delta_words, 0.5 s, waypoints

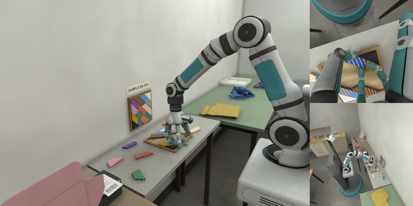R 92 507 910, 2 99 -16, -95 7 29, 40, tips 0 -27 146, 112 -36 130, 16 23 147, -17 23 147, -111 -36 131. Base. Camera 542, -1 32 95, 100 4 0

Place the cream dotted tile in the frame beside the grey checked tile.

R right 24 up 31 away 36 tipaway 21 cw 8 tipleft 16 close 1t500501499i501500499m500500500r502499500l497499497 B500500500
